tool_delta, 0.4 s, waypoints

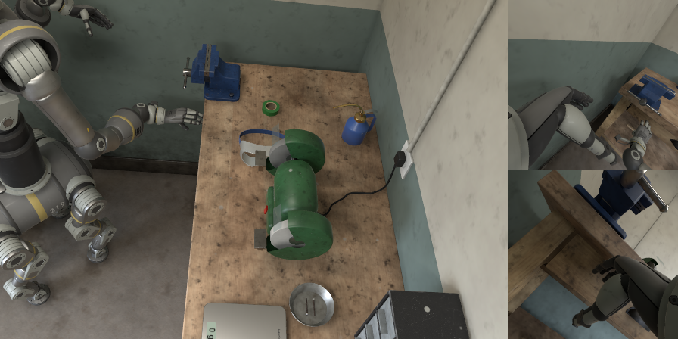R -81 1452 1294, 74 67 -1, 67 -74 0, 81, tips 12 -3 104, 18 84 105, 2 96 103, -10 82 102, -23 81 89. L -417 1169 1447, 63 59 -51, -50 -20 -84, 81, tips 13 10 103, 18 -89 104, 3 -89 105, -11 -90 102, -24 -88 86. Camera 1478, 8 80 60, 99 -10 0

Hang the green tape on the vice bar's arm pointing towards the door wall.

R483492436503497474494t500499500i499499500m501487501r500501500l500502499 L500500500
